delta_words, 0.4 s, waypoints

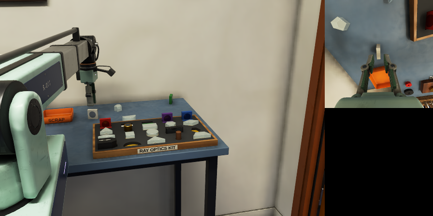R -295 385 1213, 0 100 0, -5 0 -100, 26. Base. Camera 462, -1 33 94, 100 2 0

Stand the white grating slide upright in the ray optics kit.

R left 1 down 38 away 1 tipaway 0 B500500500
